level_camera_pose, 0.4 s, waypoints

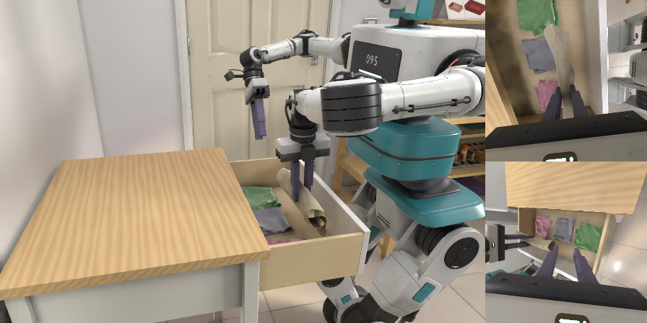R 60 390 1076, 12 85 -52, -18 53 83, 39. L 160 476 831, 5 100 1, 97 -5 22, 21. Base. Camera 1270, 0 41 91, 100 0 0
R515598519512585448482553583039 L540619458505600501597495522021 B500500500

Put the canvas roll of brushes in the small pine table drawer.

L543636462512599503597488522015
